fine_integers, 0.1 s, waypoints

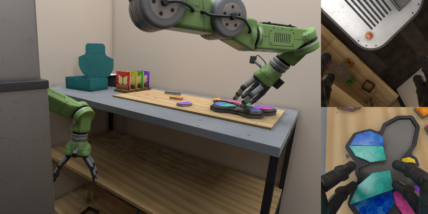R 547 -347 923, 6 59 -81, 99 -13 -2, 54, tips 18 -35 147, 18 35 147, -18 36 147, -18 -36 147. L 175 151 585, -14 0 -99, -70 71 10, 126, tips 18 74 147, 18 -74 147, -18 -74 147, -18 74 147. Base. Camera -280 -544 1058, 80 55 -22, 57 -82 5
54730,-34724,92282,-19928,-17294,-6288,5430,1842,-3532,14678,1842,3499,14686,-1842,3620,14660,-1842,-3626,14650,17533,15126,58521,11521,-27810,-811,12610,1842,7396,14659,1842,-7404,14656,-1842,-7403,14656,-1842,7402,14657,0,0,0

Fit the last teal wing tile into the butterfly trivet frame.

54789,-34649,90874,-20034,-17257,-6260,5934,1842,-3785,14679,1842,3762,14686,-1842,2518,14461,-1842,-2619,14545,17544,15216,58493,11529,-27821,-839,12610,1842,7402,14656,1842,-7410,14652,-1842,-7410,14652,-1842,7410,14652,0,26,1
